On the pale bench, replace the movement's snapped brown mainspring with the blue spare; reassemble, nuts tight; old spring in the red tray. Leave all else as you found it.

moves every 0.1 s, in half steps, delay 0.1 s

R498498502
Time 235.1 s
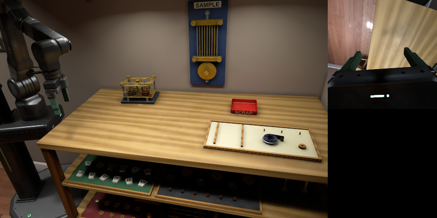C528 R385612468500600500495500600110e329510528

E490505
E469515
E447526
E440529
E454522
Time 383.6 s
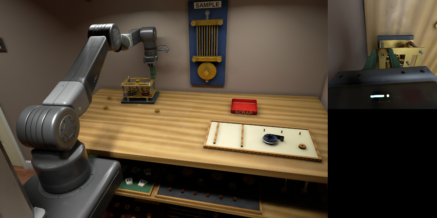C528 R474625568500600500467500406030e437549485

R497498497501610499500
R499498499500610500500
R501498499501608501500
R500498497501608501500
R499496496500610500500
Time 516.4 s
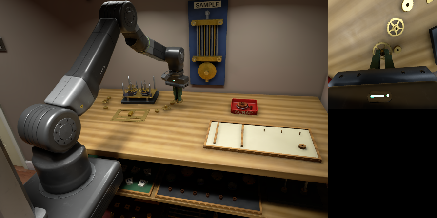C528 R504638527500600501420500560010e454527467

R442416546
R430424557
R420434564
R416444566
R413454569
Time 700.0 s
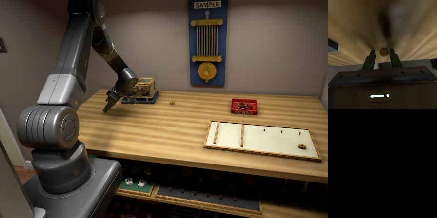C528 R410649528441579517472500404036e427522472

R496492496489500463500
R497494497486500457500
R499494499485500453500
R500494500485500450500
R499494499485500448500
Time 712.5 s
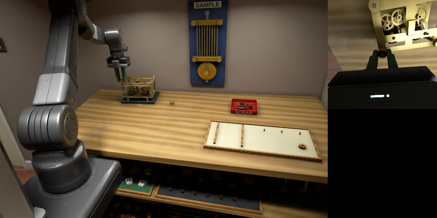C528 R433620551500600500596500474022e415519471

hold
hold
hold
R500502497
R500506497
R500510497
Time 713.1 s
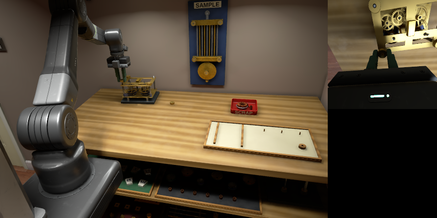C528 R433621551500600500597500475022e415519471

R500510497
R500508497
R500508497
R500508497
R501508499
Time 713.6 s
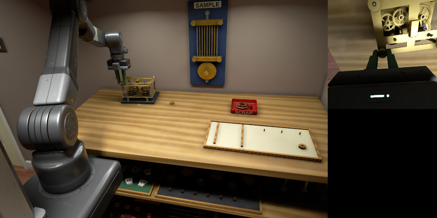C528 R432624551500600500597500475022e415520472

hold
R501498499
hold
hold
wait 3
R501498499501550499500
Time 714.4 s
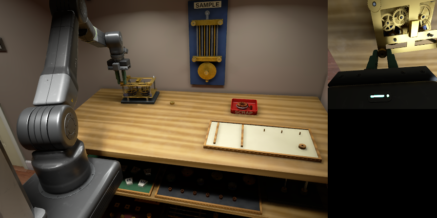C528 R432624551500600499597500475022e415520472

R501498499501600499500
R501500499500618500500
R501500499500620500500
R501500499501620499500
R501500499501620499500
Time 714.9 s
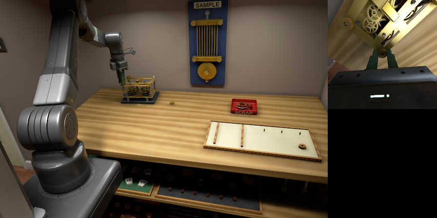C528 R432624551500600500539500408022e415520472

R503500497501620499500
R503500497500620500500
R503500497500620500500
R503500497500622500500
R503500497500622500500
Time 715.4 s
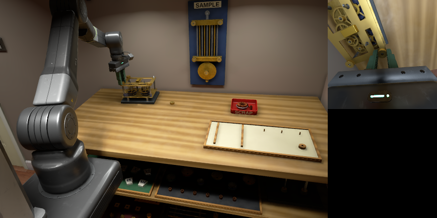C528 R432624551500600500435500424022e415520472

R501500496500620500500
R501500496500620500500
R501500496500620500500
R501500496500620500500
R501500496500620500500
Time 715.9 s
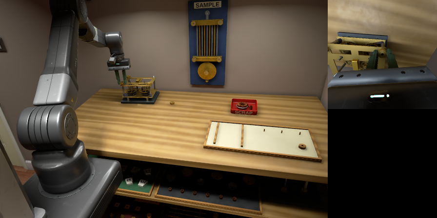C528 R433624551500600500403500526022e415520472

R501500496500620500500
R500500497500620500500
R500500497500620500500
R500500497500620500500
R500500497500620500500
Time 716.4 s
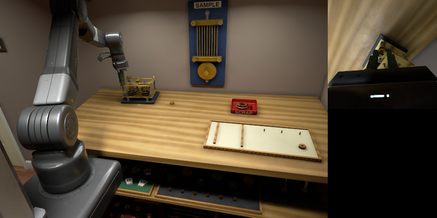C528 R433624551500600500480500598022e415520472

R500500497500620500500
R500500497500620500500
R500500497500620500500
R501500499500622500500
R501500499500614500500
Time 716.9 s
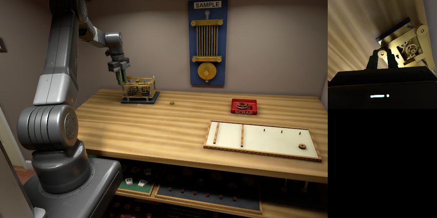C528 R433624551500600500579500561022e415520472

R501500499500570500500
R501500499500526500500
hold
hold
R501500499500498500510
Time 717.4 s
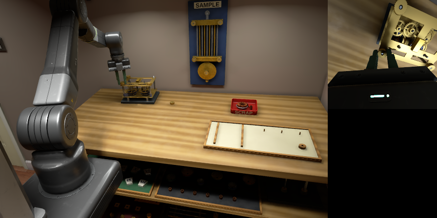C528 R433624551500600500598500522022e415520472

R501500499500498500508
hold
hold
R500498497500492500500
R500498497500450500500
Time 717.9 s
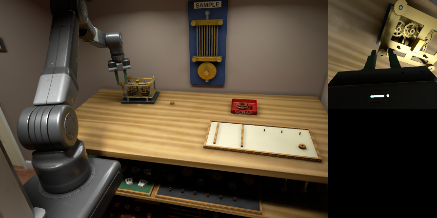C528 R433624551500600500597500524030e415520472

R500498497500406500500
R500498497500384500500
R499498499500380500500
R500498500500380500500
R501498499500380500500
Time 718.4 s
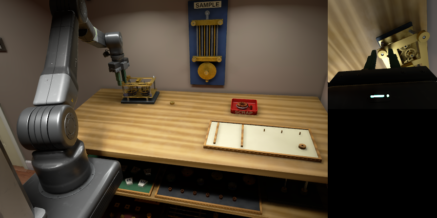C528 R432624551500600500532500595030e415520472

R501498496500380500500
R500498497500380500500
R500498497499380501500
R501498499499378501500
R501498499500378500500
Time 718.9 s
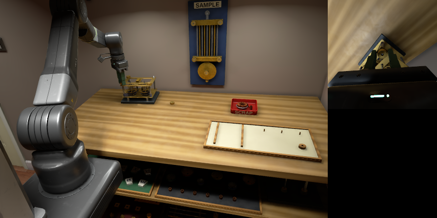C528 R433624551500600500429500570030e415520472

R500498497500380500500
R500498497500380500500
R501498499500380500500
R501498499500380500500
R500498497500380500500
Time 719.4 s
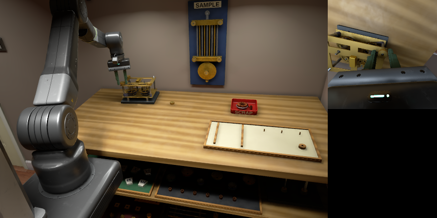C528 R433624551500600500406500467030e415520472

R500498497500380500500
R500498497500380500500
R500498497500380500500
R500498497500380500500
R500498497500380500500
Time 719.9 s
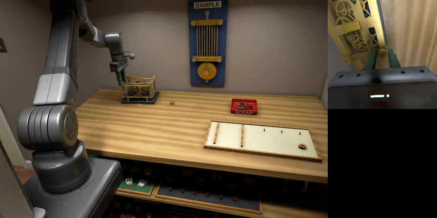C528 R433624551500600500488500401030e415520472

R501498499500380500500
R501498499500380500500
R500498497500388500500
R500498497500428500500
hold
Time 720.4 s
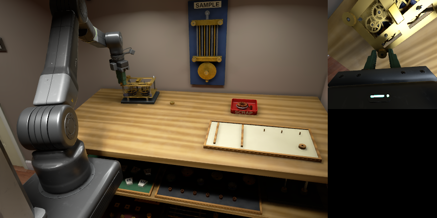C528 R433624551500600500575500434030e415520472

R501498499500496500500
hold
hold
R500498497501500501470
hold
hold
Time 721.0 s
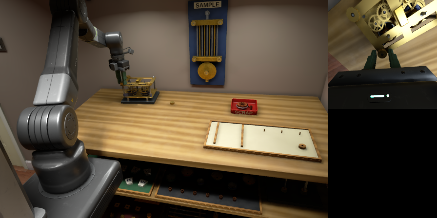C528 R433624551500600500577500436030e415520472

hold
hold
hold
R500500497499508499500
R500500497499550499500
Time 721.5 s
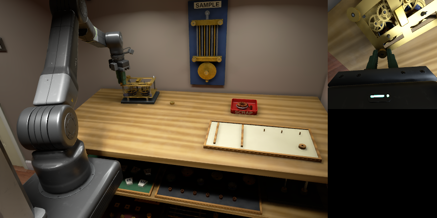C528 R433624551500600500575500434022e415520472

R500500497500594500500
R500500497500616500500
R500500497500620500500
R501500499500620500500
R501500499500620500500
